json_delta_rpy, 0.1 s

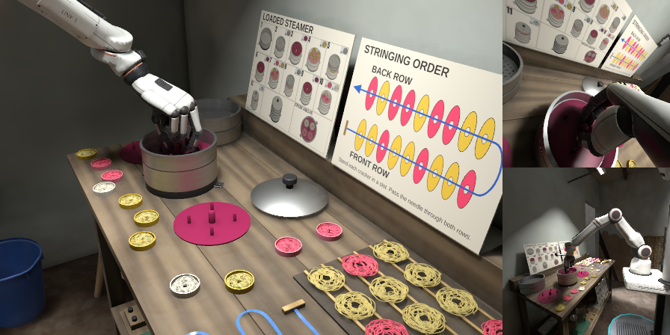R 701 78 106, 1 0 -100, 58 -82 1, 23, tips 21 44 176, 34 88 178, 8 88 178, -14 59 85, -31 57 76. Base. Camera 97 -898 613, 59 67 -45, 75 -66 -1

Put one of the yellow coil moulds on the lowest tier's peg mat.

{"arm": {"position": {"x": 0.4, "y": -0.2, "z": 0.7}, "grip": 0.18, "thumb": {"thumb_x": -0.1, "thumb_y": -1.2, "thumb_z": 0.0}, "index": {"index_x": 0.0, "index_y": 1.0, "index_z": -0.1}, "middle": {"middle_x": 0.0, "middle_y": 1.1, "middle_z": 0.0}, "little": {"little_x": 0.3, "little_y": -2.0, "little_z": 5.8}}}
